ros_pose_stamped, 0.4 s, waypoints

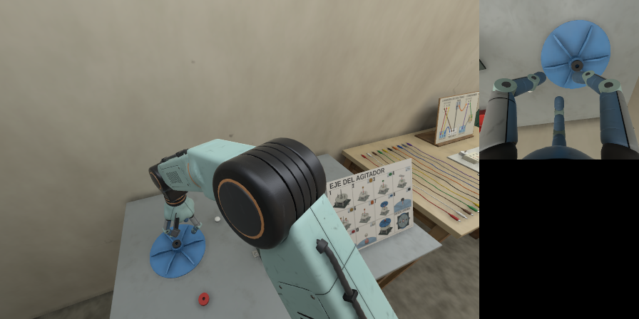R 448 342 140, 1 1 -100, 47 88 1, 49, tips 0 -32 146, 28 16 147, -28 16 146. Base. Camera 58 200 721, 79 -9 -61, -12 -99 0
pose: {position: {x: 0.4481, y: 0.3421, z: 0.1404}, orientation: {x: 0.242, y: 0.970, z: 0.004, w: 0.005}}
gripper: {position: 0.0488}
thumb: {thumb_x: 0.0000, thumb_y: -0.0322, thumb_z: 0.1461}
index: {index_x: 0.0280, index_y: 0.0164, index_z: 0.1468}
middle: {middle_x: -0.0281, middle_y: 0.0164, middle_z: 0.1464}
base: {forward: 0.0000, left: 0.0000, turn_left: 0.000}

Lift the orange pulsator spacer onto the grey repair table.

pose: {position: {x: 0.4386, y: 0.2236, z: 0.1795}, orientation: {x: 0.458, y: 0.889, z: 0.000, w: 0.003}}
gripper: {position: 0.0489}
thumb: {thumb_x: 0.0000, thumb_y: -0.0321, thumb_z: 0.1460}
index: {index_x: 0.0281, index_y: 0.0171, index_z: 0.1468}
middle: {middle_x: -0.0275, middle_y: 0.0162, middle_z: 0.1465}
